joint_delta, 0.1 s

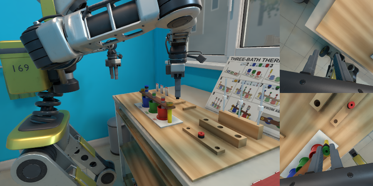R joints 106 31 -109 98 -77 79 -86, 452 -115 149, 0 -1 -100, -50 -86 0, 16. L joints 103 103 -97 129 -89 96 -125, 270 410 153, 0 0 -100, 49 -87 0, 36. Torso joints 368. Base. Camera 144 -662 325, 26 93 -26, 96 -28 -5

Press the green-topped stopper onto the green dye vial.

R516414524474534513558494 L501500502500502502500500 T499 B500500500
